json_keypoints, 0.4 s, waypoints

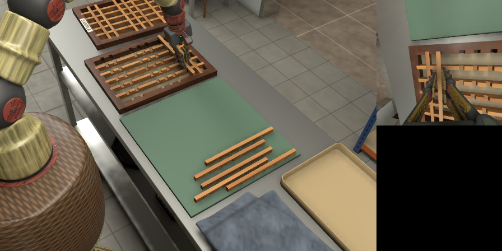R 776 116 54, 20 -6 -98, -93 30 -21, 11. Base. Camera -195 -665 1056, 53 41 -74, 64 -77 3
{"arm": {"points": [751.6, 123.2, 171.3, 790.3, 111.5, 57.2, 761.5, 121.0, 50.7]}, "base": [0.0, 0.0, 0.000]}

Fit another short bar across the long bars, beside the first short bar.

{"arm": {"points": [771.8, 116.8, 167.2, 787.8, 111.5, 48.0, 768.8, 117.7, 46.9]}}
